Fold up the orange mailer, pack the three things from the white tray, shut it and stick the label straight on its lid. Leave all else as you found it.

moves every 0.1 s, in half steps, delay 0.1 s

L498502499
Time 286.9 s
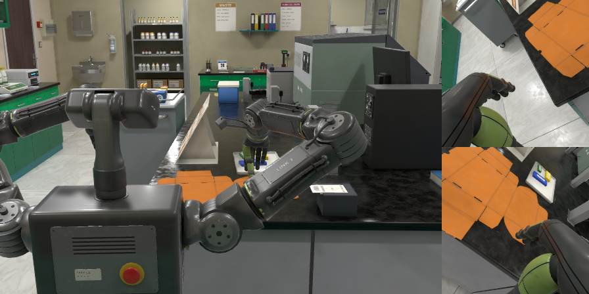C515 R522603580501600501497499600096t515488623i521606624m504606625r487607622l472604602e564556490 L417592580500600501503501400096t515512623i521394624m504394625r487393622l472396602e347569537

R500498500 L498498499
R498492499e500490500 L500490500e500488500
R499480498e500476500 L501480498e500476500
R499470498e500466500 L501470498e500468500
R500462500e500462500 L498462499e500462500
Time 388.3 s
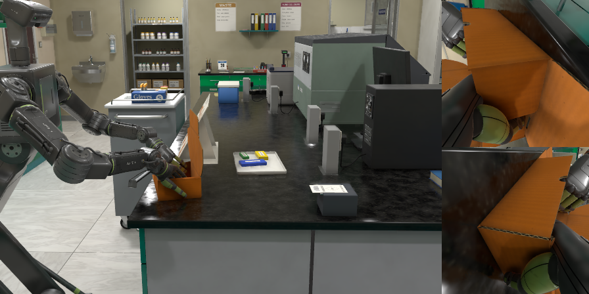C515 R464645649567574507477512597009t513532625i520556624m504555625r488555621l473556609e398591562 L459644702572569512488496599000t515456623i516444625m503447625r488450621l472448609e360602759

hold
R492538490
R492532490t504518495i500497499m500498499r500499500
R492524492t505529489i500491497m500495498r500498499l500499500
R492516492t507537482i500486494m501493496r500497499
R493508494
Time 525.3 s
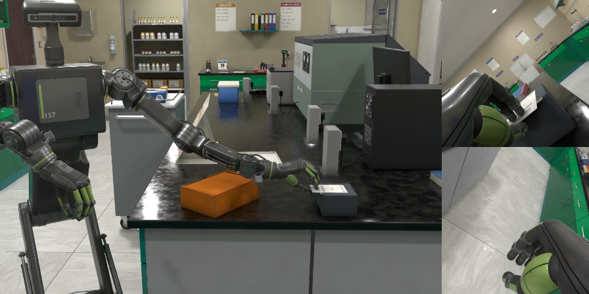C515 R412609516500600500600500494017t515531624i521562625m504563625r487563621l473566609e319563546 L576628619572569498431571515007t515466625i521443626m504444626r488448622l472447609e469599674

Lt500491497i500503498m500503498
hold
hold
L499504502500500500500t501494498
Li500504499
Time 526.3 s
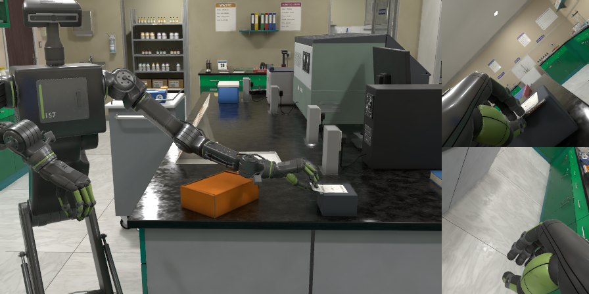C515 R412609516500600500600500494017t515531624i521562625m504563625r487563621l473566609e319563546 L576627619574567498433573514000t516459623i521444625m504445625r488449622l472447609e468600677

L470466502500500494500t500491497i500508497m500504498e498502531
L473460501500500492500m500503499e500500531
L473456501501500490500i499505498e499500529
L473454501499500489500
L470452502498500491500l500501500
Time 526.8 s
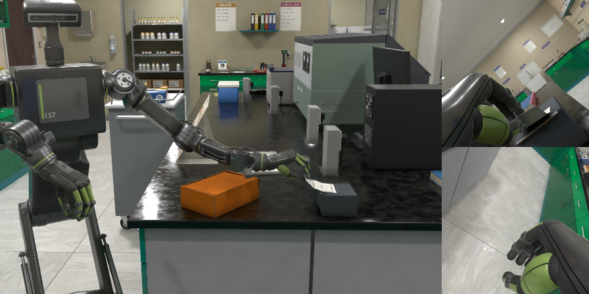C515 R412609516500600500600500494017t515531624i521562625m504563625r487563621l473566609e319563546 L568616619578562498439578515000t515459623i521447624m504447624r488452621l472448609e467601685

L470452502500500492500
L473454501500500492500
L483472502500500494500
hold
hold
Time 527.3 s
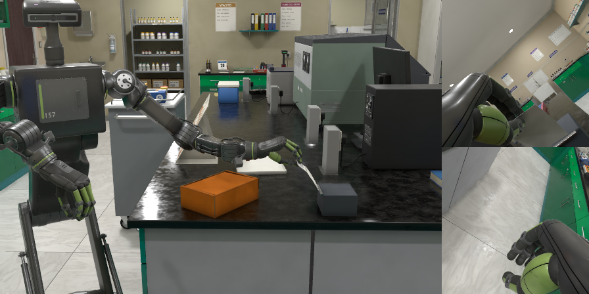C515 R412609516500600500600500494017t515531624i521562625m504563625r487563621l473566609e319563546 L563606619582557498444582514000t515458623i520447624m504448624r488452621l472449609e467601689

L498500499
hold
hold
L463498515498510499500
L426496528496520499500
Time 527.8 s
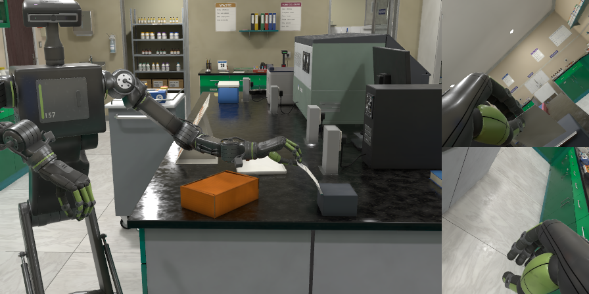C515 R412609516500600500600500494017t515531624i521562625m504563625r487563621l473566609e319563546 L562606619582557497444582514000t515458623i520447624m504448624r488452621l472449609e466601693

L410494534494522498500e481482603
L411494532494522498500
L413496531496524499500
L413498531496524499500
L413496531494522498500
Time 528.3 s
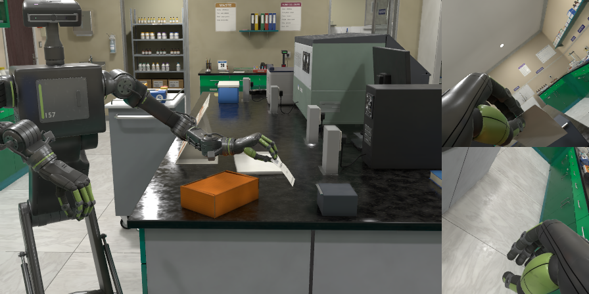C515 R412609516500600500600500494017t515531624i521562625m504563625r487563621l473566609e319563546 L538604627580555477450583523000t515458623i520447624m504448624r488452621l472449609e459595718

L413496533494522498500
L413496533494524498500e452476572
L415496531494524498500e445478566
L415496531494524498500e434484561
L415494531496522499500e427486557
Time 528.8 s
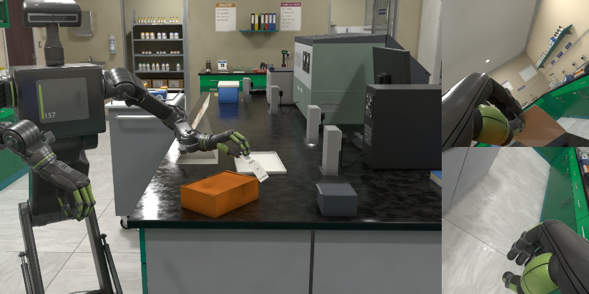C515 R412609516500600500600500494017t515531624i521562625m504563625r487563621l473566609e319563546 L515603634574552457456585529000t515458623i520447624m504448624r488452621l472449609e444590737

L415496531496522499500e420486551
L422496529494522498500e411496540
L452500518496514499500e434506522
hold
L498502499
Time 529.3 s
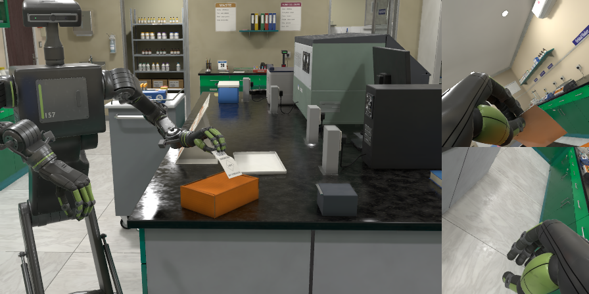C515 R411609516500600500600500494017t515531624i521562625m504563625r487563621l473566609e319563546 L497602641566550444462587533000t515458623i520447624m504448624r488452621l472449609e427589746

hold
hold
L499500498
L499500496 B500500501
L500500494500502500500 B500500503
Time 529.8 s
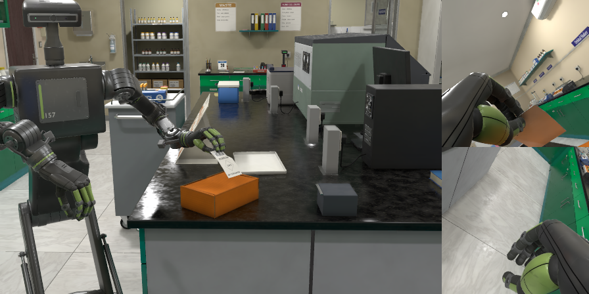C515 R412609516500600500600500494017t515531624i521562625m504563625r487563621l473566609e319563546 L497602640566550444462587533000t515458623i520447624m504448624r488452621l472449609e428589745

L498502493 B500500505
L498502491500502500500 B500500505
L497500489t499492497m500504498 B500500506
L495500486500504500500 B500500507
L496500484 B500500509
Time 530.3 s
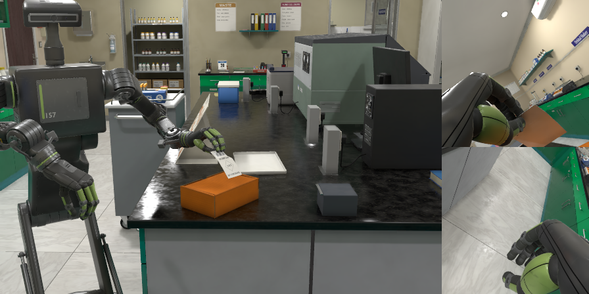C515 R414609517500600500600500496017t515531624i521562625m504563625r487563621l473566609e321563546 L497602640566550444462587533000t515458623i520447624m504448624r488452621l472449609e428590746

L496502482500504500500 B500500510
L497502481500504500500 B500500510
L495500478500504500500 B500500511
L496500476500506500500 B500500513
L495502474500506500500e523502490 B500500514
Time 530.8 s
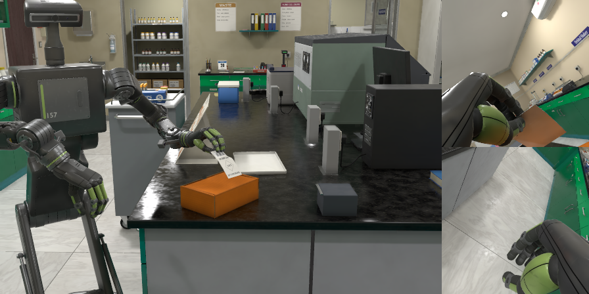C515 R420609520500600500600500500017t515531624i521562625m504563625r487563621l473566609e326563544 L497602640566550444462587533000t515458623i520447624m504448624r488452621l472449609e429591746

L495502474500506500500e526502488 B500500514
L495500472500506500500e524504488 B500500515
L494500469500506500500e524506486 B500500516
L494500467501508498500e525506484 B500500517
L494502467500508500500e525506484 B500500518
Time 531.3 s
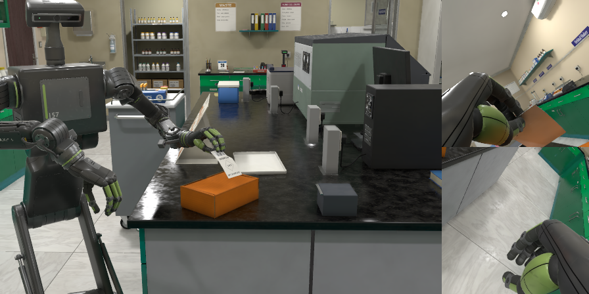C515 R428609524500600500600500506017t515531624i521562625m504563625r487563621l473566609e333563543 L497602640566550444462587533000t515458623i520447624m504448624r488452621l472449609e431592747

L493502465500508500500e527506482 B500500519
L491502463500508500500e528506481 B500500520
L491500463500508500500e528508481 B500500520
L494500461500508500500e528508481 B500500521
L492502461500508500500e528508479 B500500521
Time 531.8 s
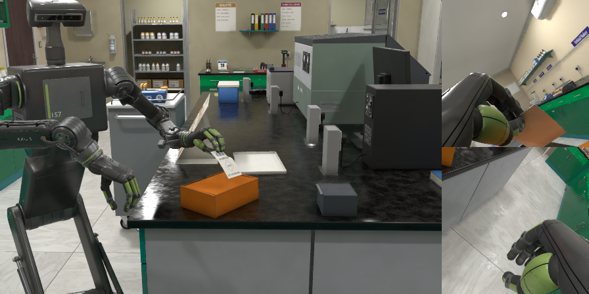C515 R438609530500600500599500513017t515531624i521562625m504563625r487563621l473566609e342563541 L497602640566550444462587533000t515458623i520447624m504448624r488452621l472449609e432595748

L492500459500510500500 B500500522
L492500459500510500500 B500500522
L492500459500510500500 B499500523
L491500456500510500500 B499500524
L489500456500510500500 B500500524
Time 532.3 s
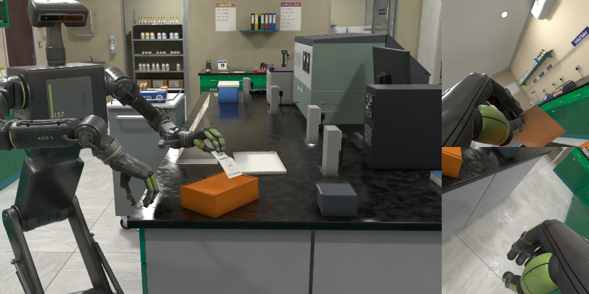C515 R449609537500600500598500522017t515531624i521562625m504563625r487563621l473566609e353563541 L497602641566550444462587533000t515458623i520447624m504448624r488452621l472449609e431598748

L491500454500510500500e526512474 B500500524
L491502454498510499500e526510472 B500500524
L491500454498510499500e524512473 B500500524
L491500454500510500500 B500500525
L491500454500510500500 B500500525
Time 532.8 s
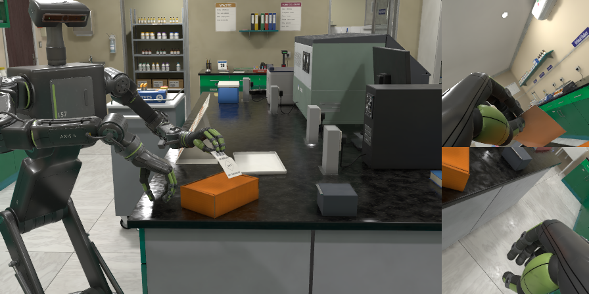C515 R460609547500600500595500531017t515531624i521562625m504563625r487563621l473566609e364563541 L497602641566550444463587532000t515458623i520447624m504448624r488452621l472449609e430601748

L490500454500510500500 B500500525
L490500454500510500500 B500500525
L491500454500510500500 B500499525
L491500454500510500500 B500499524
L490500454500510500500 B500500524
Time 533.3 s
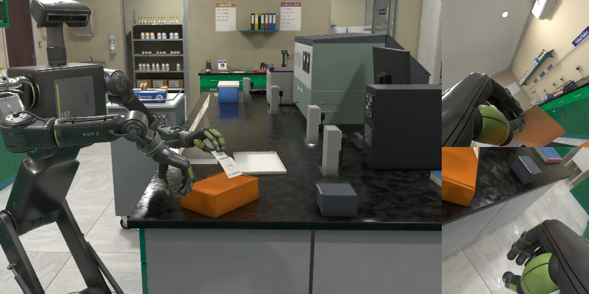C515 R471609557500600500592500540017t515531624i521562625m504563625r487563621l473566609e375563542 L497602641566550444462587532000t515458623i520447624m504448624r488452621l472449609e427605746

L490502454500510500500e522506473 B500500524
L491500456500510500500e522504473 B500500524
L491500456500510500500e520506472 B500500524
L491500456500510500500e519508474 B500500524
L492500459500508500500e519506474 B500500523
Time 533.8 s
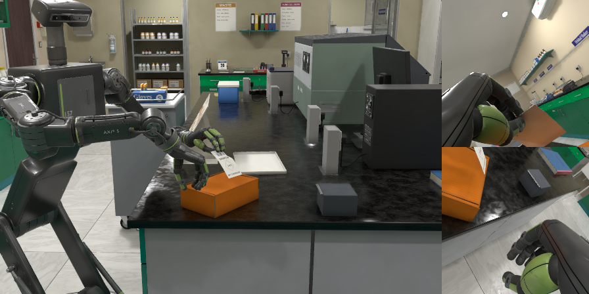C515 R480609568500600500588500548017t515531624i521562625m504563625r487563621l473566609e386563545 L497602641566550444462587533000t515458623i520447624m504448624r488452621l472449609e425607745

L492500459500508500500e517506474 B500500522
L492500459500510500500e517504476 B500500522
L492502461500510500500e517504476 B500500521
L491500463498508499500e514504477 B500500520
L491500463498508499500e514504477 B500500520
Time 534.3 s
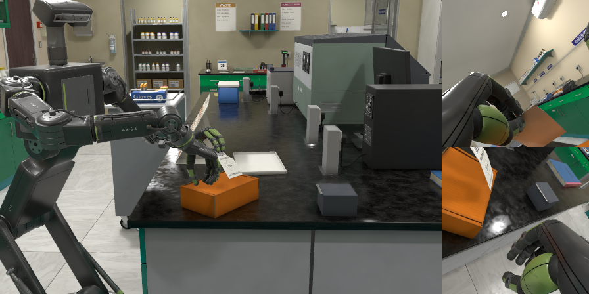C515 R487609579500600500583500555017t515531624i521562625m504563625r487563621l473566609e395563548 L497602641566550444462587533000t515458623i520447624m504448624r488452621l472449609e423608744

L491500463500508500500e516504477 B500500520
L493500465500508500500 B500500519
L494500467500506500500 B500500518
L494500469500506500500 B500500517
L493500471500506500500 B500500516
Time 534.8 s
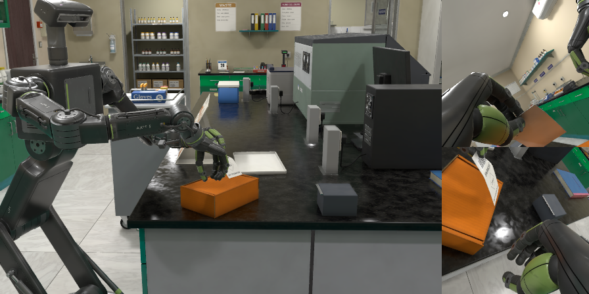C515 R492609589500600500579500561017t515531624i521562625m504563625r487563621l473566609e403563551 L497602641566550444462587532000t515458623i520447624m504448624r488452621l472449609e421609743

L493500471500506500500 B500500515
L495500474500506500500 B500500514
L494502476500506500500 B500500513
L496500476500506500500 B500500513
L495500478 B500500512
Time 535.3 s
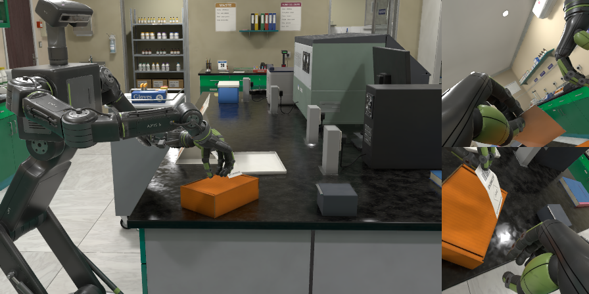C515 R496609597500600500576500566017t515531624i521562625m504563625r487563621l473566609e409563554 L497602641566550444462587532000t515458623i520447624m504448624r488452621l472449609e419610742

L494500482500504500500 B500500510
L494500484500504500500 B500500509
L496500484500504500500 B500500508
L497500487 B500500507
L497500489500502500500 B500500506
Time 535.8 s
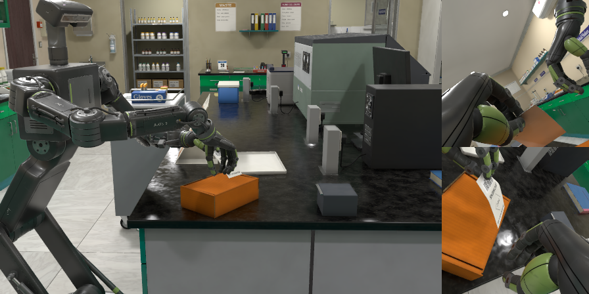C515 R498609602500600500573500568017t515531624i521562625m504563625r487563621l473566609e413563555 L497602641566550444462587532000t515458623i520447624m504448624r488452621l472449609e418610742

L498502491 B500500505
L498502493501502498500 B500500504
B500500503
L496500499t498493497
hold
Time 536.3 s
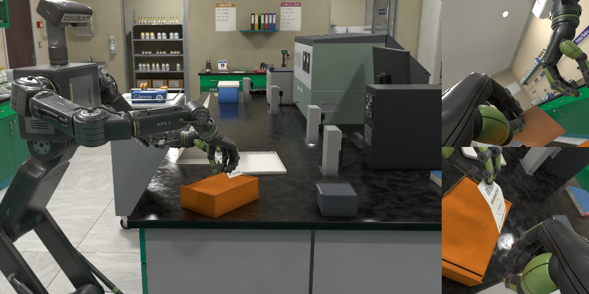C515 R499609604500600500572500569017t515531624i521562625m504563625r487563621l473566609e414563556 L497602642567550445462587533000t515458623i520447624m504448624r488452621l472449609e417610741

hold
hold
hold
Le515482512
Le530468520
Le534462521
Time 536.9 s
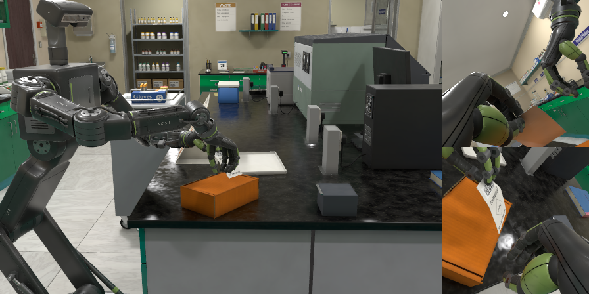C515 R499609604500600500572500569017t515531624i521562625m504563625r487563621l473566609e414563556 L497602642567550444462587533000t514459623i520447624m504448624r488452621l472449609e420607744

Le534460519
Le535456517
Le535456516
hold
hold
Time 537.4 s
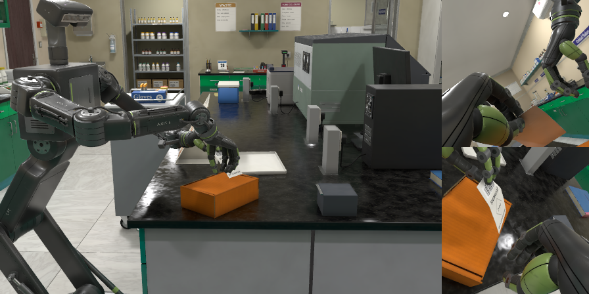C515 R499609604500600500572500569017t515531624i521562625m504563625r487563621l473566609e414563556 L497602642567550444462587532000t514459623i520447624m504448624r488452621l472449609e428597748

hold
hold
L496524491505506495500e500504494
L494546484510512492500e495514488
L492546492e488520491
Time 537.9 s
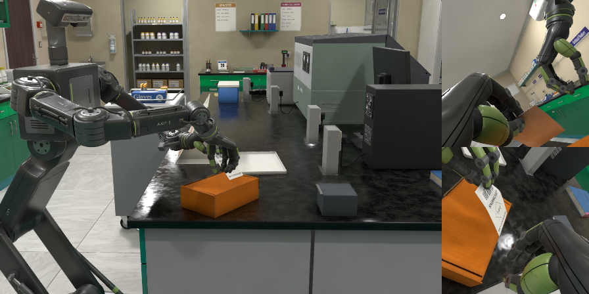C515 R499609604500600500572500569017t515531624i521562625m504563625r487563621l473566609e414563556 L497607640566550443466586537000t514459623i520447624m504448624r488452621l472449609e428598747

R499502504 L489534503e484516500
R505506522 L485524510501500498500e484512506
R512514540 L484522514e483510508
R514516549 L484524512e485508509
R516516550 L487522511t500493498i501505499
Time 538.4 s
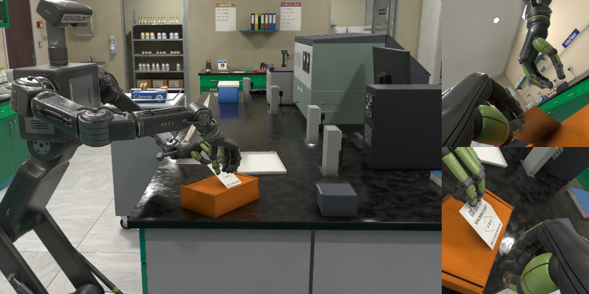C515 R502611611500600500572500569017t515531624i521562625m504563625r487563621l473566609e417564561 L493614642566550443468586539000t514459623i520447624m504448624r488452621l472449609e424602748

R514516549 L487524509
R514516549 L490522508
R516516548 L490522508t499491497
R515514545501498498500 L492520506
R507508529 L495514503
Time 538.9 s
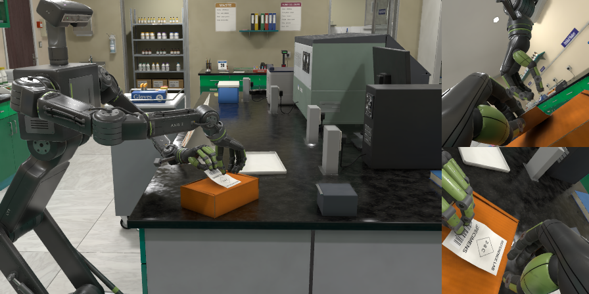C515 R506616624500600500572500570017t515531624i521562625m504563625r487563621l473566609e423566572 L491620644566550443468586539000t515459623i522447625m504448624r488452621l472449609e421604749

hold
hold
hold
hold
hold
R500522516 L500500500
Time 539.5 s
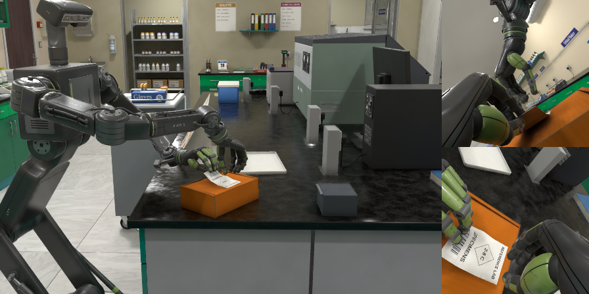C515 R506616626501600500571499570017t515531624i521562625m504563625r487563621l473566609e423566573 L491621644566550443468586539000t515459623i522447625m504448624r488452621l472449609e420604749

R501542529 L500500500500502500500
R499552527
R498546514 L500502500
R498538506
R499526502
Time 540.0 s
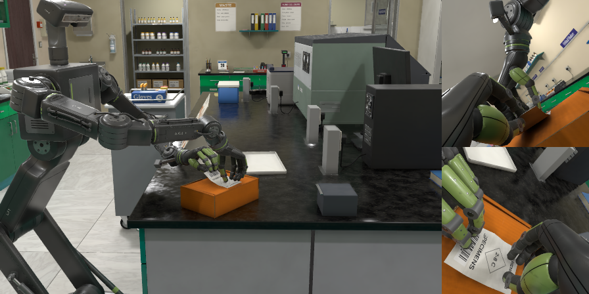C515 R506627631500600501571499570017t515531624i521562625m504563625r487563621l473566609e424572578 L491621644565550443468586539000t515459623i522447625m504448624r488452621l472449609e421604749

R498518499m500500501 L498500499
R496522499t500503499 Lt500491497i499505498
Rt501508498i500498499m500499500
Rt501514497i499495499m500498500
Rt502516496i499494498m500498499
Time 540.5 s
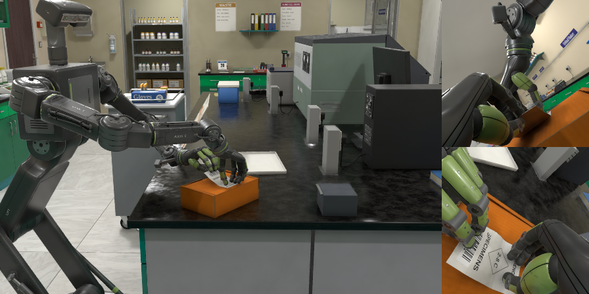C515 R507628631501600500571499570015t515531623i521561624m504562625r487563621l473566609e424572579 L491621644565550443468586539000t514459623i521447625m504448624r488452621l472449609e421604749

hold
Rt500503500i500498500 Lt501493498i500505498m500503499
R493520494t499487504i501507503m500505503 Lt500498499i500502499m500501499
Ri501508503e500500500 Lt500501500i500499500m500499500r500499500l500499500
Rt499486503i501510503m500506503 Lt499503500i500497500m500496500r500496500l500496500
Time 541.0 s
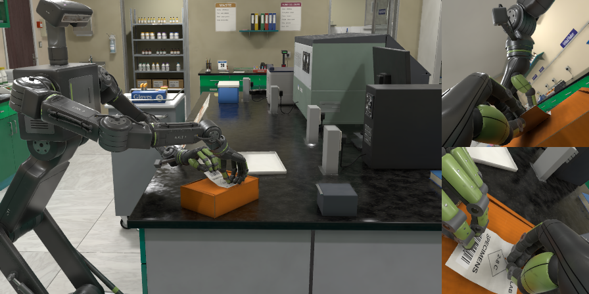C515 R507628632502600502571498570001t516542621i521557623m504559623r487563621l473566609e424572579 L491621644565550443468586539000t515460624i522447625m503448624r488452621l472449609e421604749

Rt498486503i501510503m500506503 Lt500505500i500495500m500494500r500494500l500495500
R500502500500500500500t498486504i501510503m500507504 Lt500509500i500492500m500492500r500491500l500488500
Rt498486504i500511503 Lt500510501m500493501r500492500
Rt498489502i500505501m500505502 Lt500509500r500491501
Ri499497499 Li500498501l500497500
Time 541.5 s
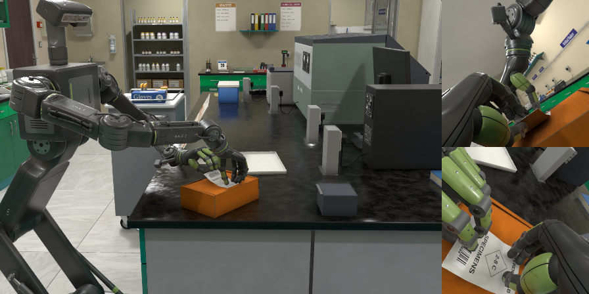C515 R508627632502600502571497570022t515530625i521568627m504564627r487563621l473566609e424572579 L491621644565550443468586539015t516469624i521439625m503439625r488442621l472437609e421604749

Rt499494501i500494499 Lt499504500
Ri500495499m500501500 Lt499501500
Rt499497501 Lt499500501
R495514495499500502500 Lt499499501
R492528492497502503500t499498500m500498499 Lt498498501
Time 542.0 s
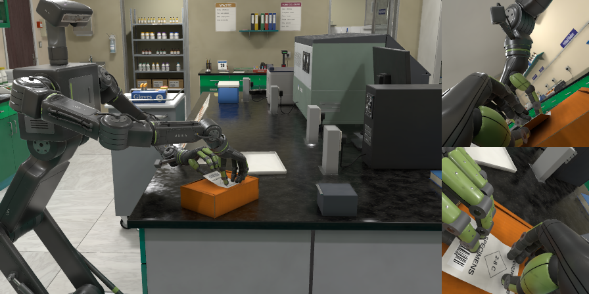C515 R508627632502600501571498570022t515528625i521563626m504566627r487563621l473566609e424571579 L491621644565550443468586539021t516473624i521437626m503438625r488437622l472435609e421604749

R492536492497502503500t499498500m500497499 L498502501t498498500
R492536492t499498500m500496499 L497502503t498498500
Rm500497499 L497502503t499498499
Rt499498501 L497500503t499498499
L497500505t499498499
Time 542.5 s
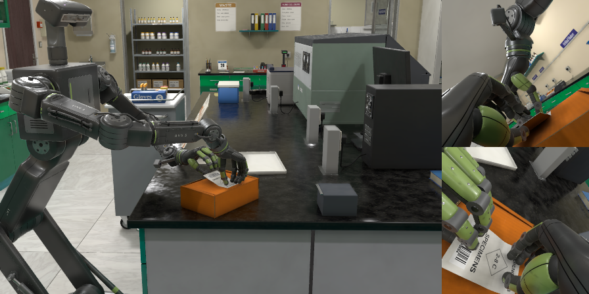C515 R507627631501600500572499569017t515530624i521563626m504562625r487563621l473566609e424571579 L491621644565550443468586539018t515471625i521437626m503438625r488437622l472435609e421603749

L495500505t499498499
Rm500501500 L494500507
L494498507t500498499
L494498507
Ri499499499 L495500505t501500500
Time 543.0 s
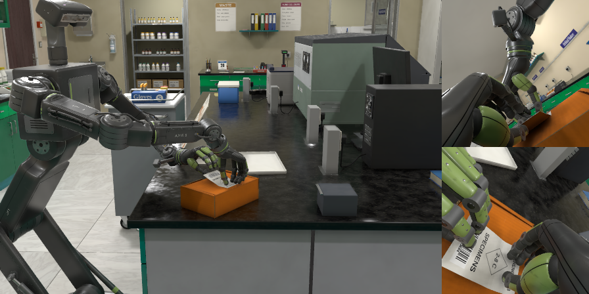C515 R507627631500600500572499569017t515531624i521563626m504563625r487563621l473566609e425571579 L490620646565550443468586539016t514469624i521437626m503438625r488437622l472435609e420603751

Rt498498501 L499502502499500502500
hold
Ri500501500
L501502498
Rt498497501
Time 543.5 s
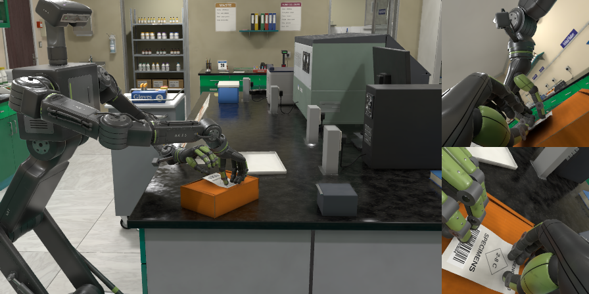C515 R507627631500600500572500569016t515531624i520562625m504563625r487563621l473566609e425571579 L489620646565550443468586539016t515469624i521437626m503438625r488437622l472435609e419603751

hold
hold
Rt498496501 L502504499
L504506499
hold
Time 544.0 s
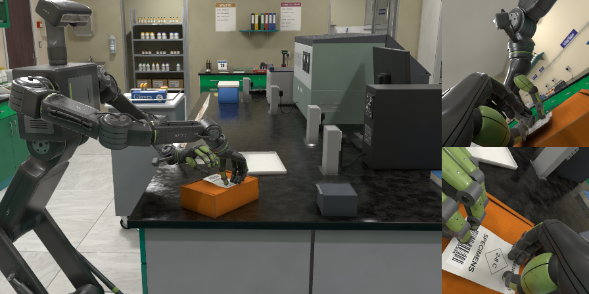C515 R507627631500600500572500569017t515531624i520563625m504563625r487563621l473566609e425571579 L489620646565550443468586539016t515469624i521437626m503438625r488437622l472435609e419603751

hold
hold
R495520495t498493501i501503500m500503500r500503500l500503500 L494500507
R490508497t498492501 L484496514
R473502516t499491502 L470492527
